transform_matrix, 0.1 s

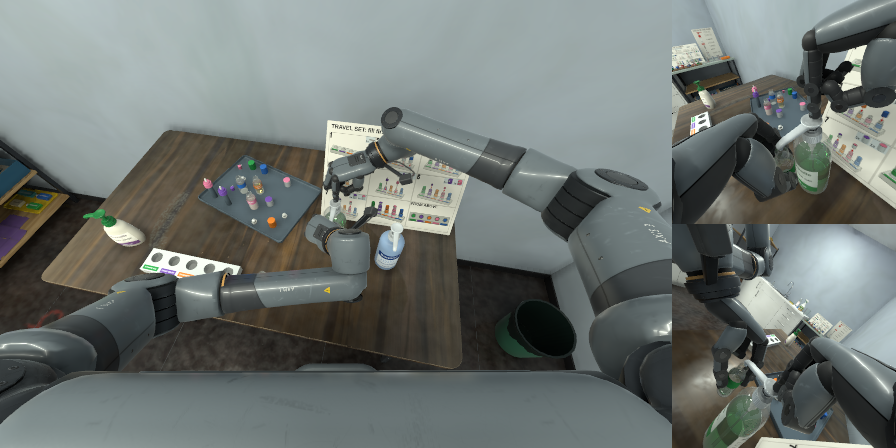R 559 -2 186, -5 31 -95, -17 93 32, 0, tips 24 44 81, 23 47 124, 6 44 75, -13 40 67. L 491 13 122, 40 -22 -89, -50 -86 -2, 21, tips 17 -27 123, 25 -63 125, 6 -65 124, -14 -43 56. Base. Head 0 57. Camera 118 0 727, 55 0 -84, 0 -100 0
right matrix: -0.985 -0.166 -0.054 0.559 -0.174 0.934 0.311 -0.002 -0.001 0.316 -0.949 0.186; gripper: 0.000; thumb: 0.024 0.044 0.081; index: 0.023 0.047 0.124; middle: 0.006 0.044 0.075; ring: -0.013 0.040 0.067
left matrix: 0.767 -0.504 0.398 0.491 -0.456 -0.864 -0.216 0.013 0.452 -0.016 -0.892 0.122; gripper: 0.021; thumb: 0.017 -0.027 0.123; index: 0.025 -0.063 0.125; middle: 0.006 -0.065 0.124; ring: -0.014 -0.043 0.056
base: 0.000 0.000 0.000
head: -0.002 0.994

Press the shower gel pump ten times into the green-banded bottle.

right matrix: -0.985 -0.166 -0.053 0.559 -0.174 0.936 0.305 -0.002 -0.001 0.310 -0.951 0.191; index: 0.024 0.047 0.124; ring: -0.013 0.041 0.067
left matrix: 0.768 -0.504 0.396 0.492 -0.455 -0.864 -0.216 0.013 0.451 -0.015 -0.892 0.122; gripper: 0.006; thumb: 0.020 -0.048 0.117; index: 0.024 -0.051 0.121; middle: 0.006 -0.056 0.121; ring: -0.013 -0.043 0.056
